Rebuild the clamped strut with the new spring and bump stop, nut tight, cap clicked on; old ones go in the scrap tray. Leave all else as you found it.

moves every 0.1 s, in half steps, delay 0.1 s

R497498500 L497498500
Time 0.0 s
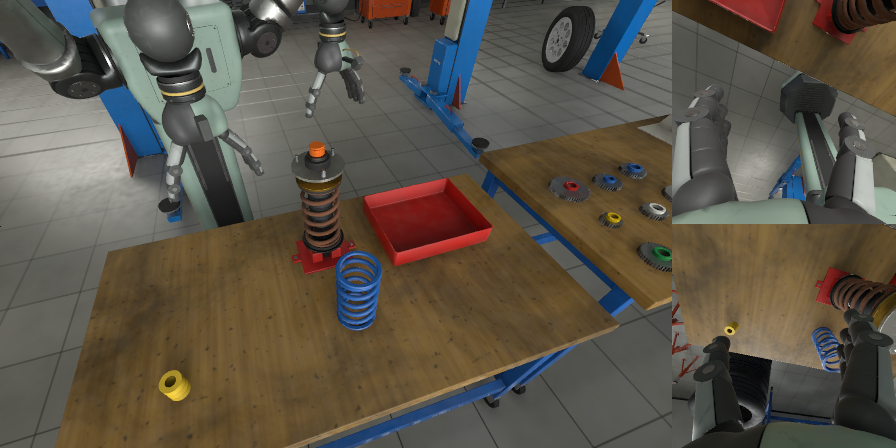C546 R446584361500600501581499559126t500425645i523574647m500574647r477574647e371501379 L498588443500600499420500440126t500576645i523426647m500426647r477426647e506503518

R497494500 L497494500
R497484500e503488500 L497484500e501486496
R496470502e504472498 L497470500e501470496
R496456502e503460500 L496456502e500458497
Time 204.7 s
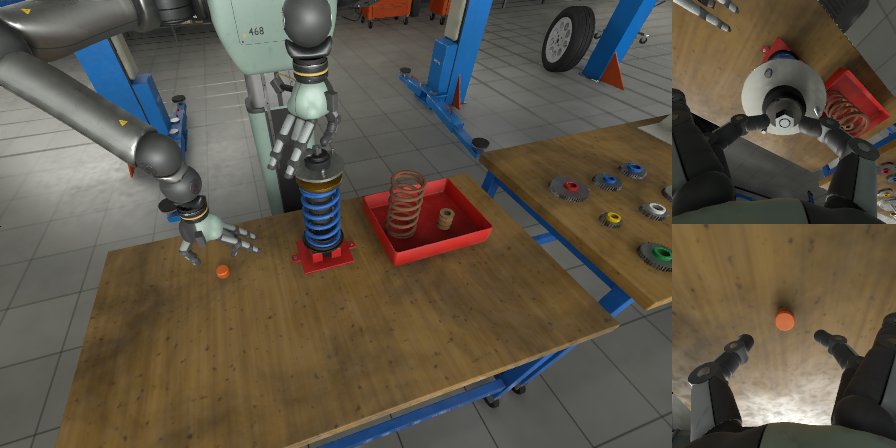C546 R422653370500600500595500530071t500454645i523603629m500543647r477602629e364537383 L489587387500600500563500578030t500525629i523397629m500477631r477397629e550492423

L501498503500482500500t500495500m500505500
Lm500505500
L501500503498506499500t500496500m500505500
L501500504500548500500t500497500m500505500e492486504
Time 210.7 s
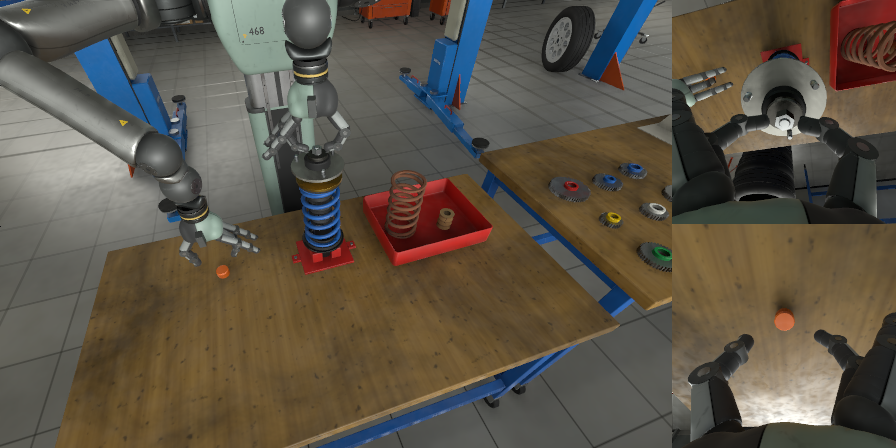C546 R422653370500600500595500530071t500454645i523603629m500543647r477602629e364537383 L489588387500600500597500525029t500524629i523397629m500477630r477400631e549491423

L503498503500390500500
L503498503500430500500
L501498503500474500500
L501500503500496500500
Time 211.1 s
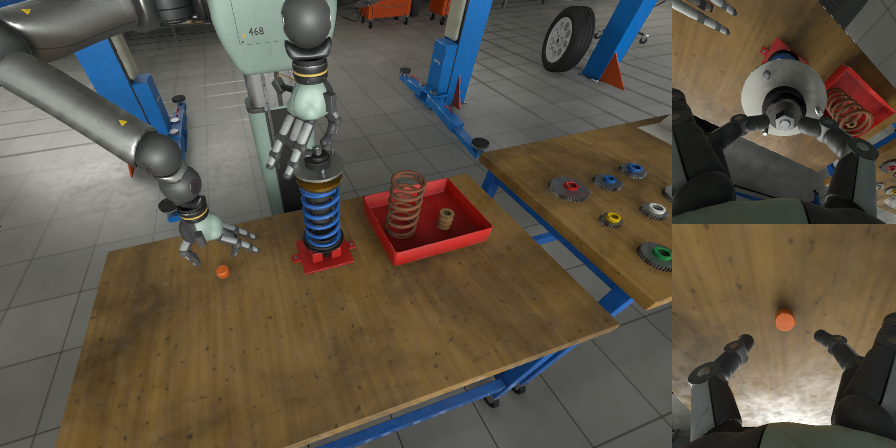C546 R422653370500600500595500530071t500454645i523603629m500543647r477602629e364537383 L489587387500600500563500578029t500524629i523397629m500477630r477400631e550493423

hold
Lt500499500m500501500r500498498
L501498503500492500500t500495500m500505500
L501500503500484500500
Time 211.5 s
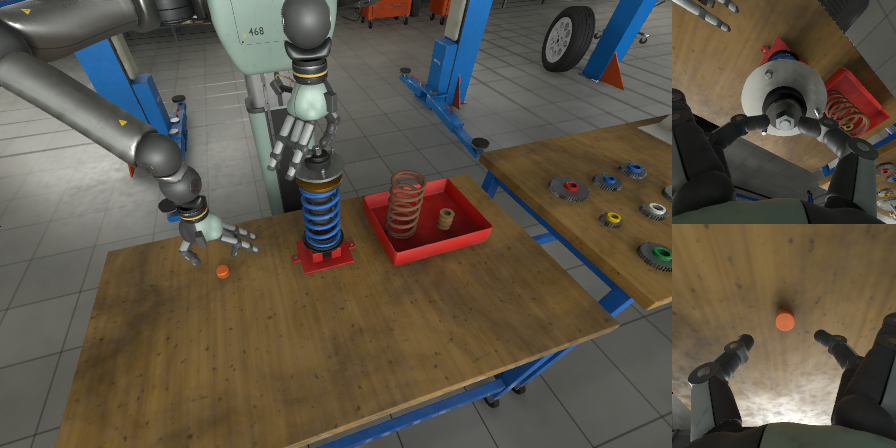C546 R422653370500600500595500530071t500454645i523603629m500543647r477602629e364537383 L489588387500600500560500580027t500523629i523397629m500478630r477400632e550493422

Lm500505500
L501498503500506500500t500497500m500505500e497494501
L501498503499546502500m500505500e494486504
L501498504499588502500t500502500m500505500
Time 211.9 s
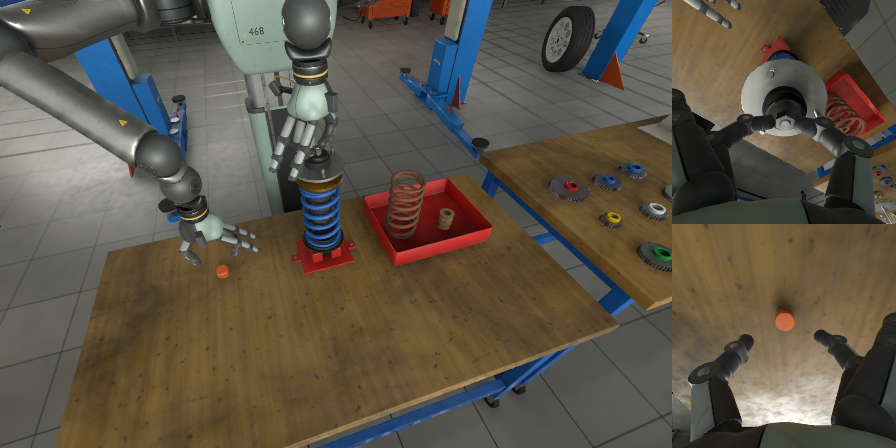C546 R422653370500600500595500530071t500454645i523603629m500543647r477602629e364537383 L489588387500600500562500579018t500520629i523397629m500484630r477400632e550493422

L501500504500608500500t500501499m500501500
L503500503500612500500t500496497i500502502m500507496r500498498e485476507
L502498505500614500500t500490495i500506505m500514492r500501501
L502498505499612502500t500487493m500519488r500504504
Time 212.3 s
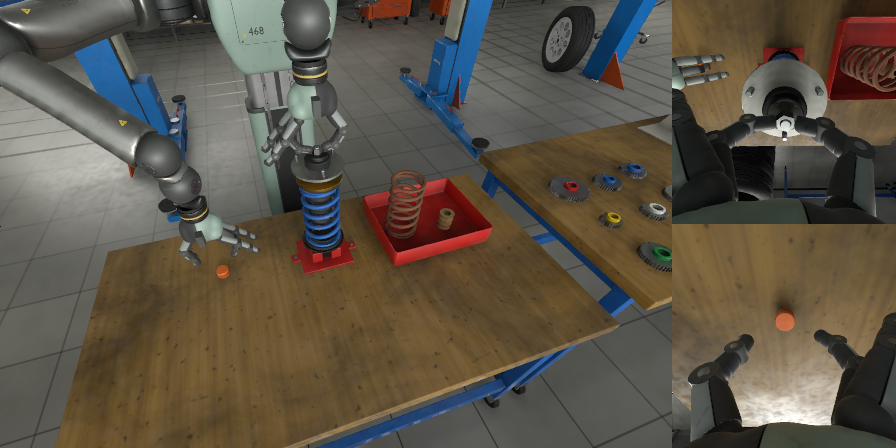C546 R422653370500600500595500530071t500454645i523603629m500543647r477602629e364537383 L489588387500600500600500501016t500519628i523399631m500486630r477401633e547487425

L503498503499612502500t500489494i500506505r500506505e486478510
L503498503500612500500t500488494i500506505m500519488r500506505
L501498503500612500500i500506505r500506504
L502498501500612500500i500507505m500520488e482478508
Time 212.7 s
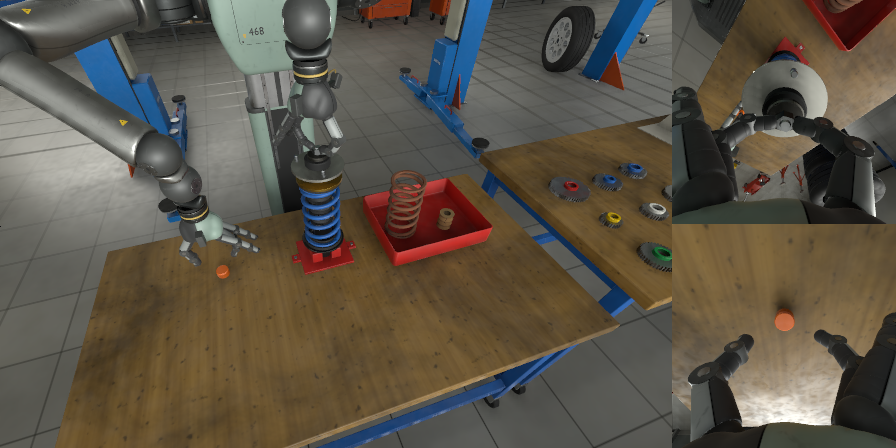C546 R422653370500600500595500530071t500454645i523603629m500543647r477602629e364537383 L489588387500600500568500426015t500518628i523406637m500486630r477409639e545482427

L502498501500610500500r500502501
L502498501500614500500
L502498501500612500500e479476512
L502498501499612502500i500502501m500520487
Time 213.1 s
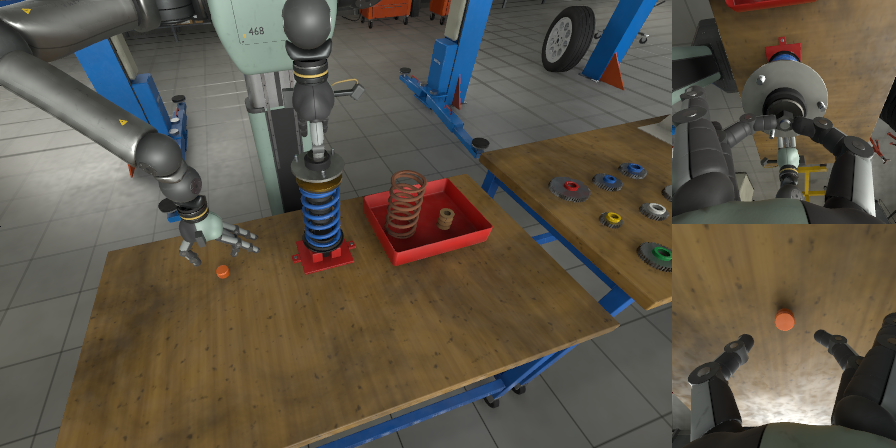C546 R422653370500600500595500530071t500454645i523603629m500543647r477602629e364537383 L489588387500600500491500400015t500518628i523411640m500485631r477415643e541477429

L501498503500610500500
L502498501500610500500t500489494i500502501r500496497e473478510
L502498501500612500500i500503502
L501498503500612500500
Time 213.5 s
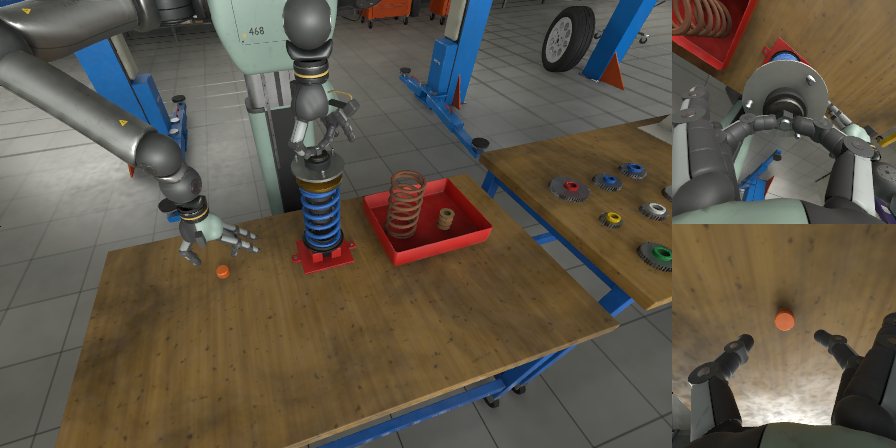C546 R422653370500600500595500530071t500454645i523603629m500543647r477602629e364537383 L490588387500600500421500439015t500518628i523414641m500485631r477416643e536472432

L501498503500612500500
L501498503501612503500e488494504
L501498503501610503500i500499499e501504498
L501498503500612500500e499504496
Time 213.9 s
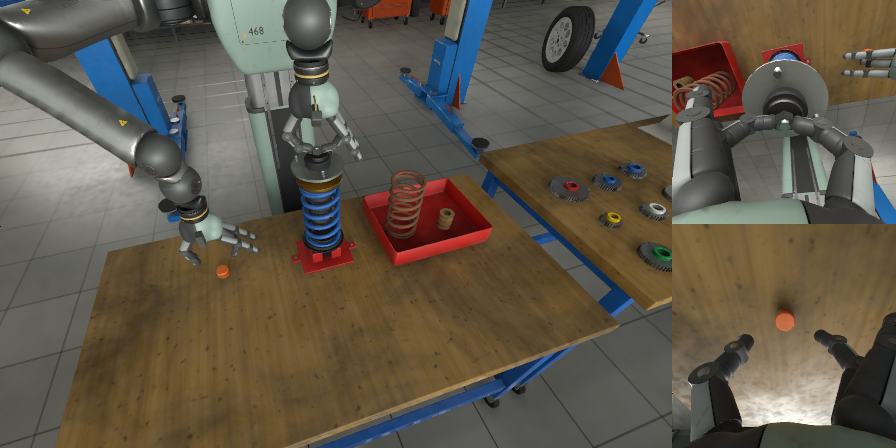C546 R422653370500600500595500530071t500454645i523603629m500543647r477602629e364537383 L489588387500600500400500506015t500518628i523416643m500486631r477416643e533470433

L501498503500614500500i500500499e497502497
L501498503500614500500i500502501m500520486e496500499
L501498503500610500500i500504502
L501498503500604500500i500505502
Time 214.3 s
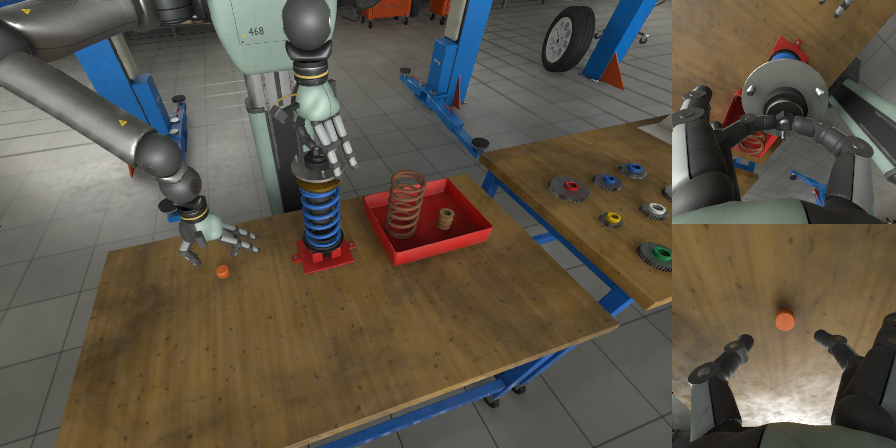C546 R422653370500600500595500530071t500454645i523603629m500543647r477602629e364537383 L489588387500600500438500578015t500518628i523416642m500486631r477416643e533470433

L501498503500568500500
Li500503501
hold
hold
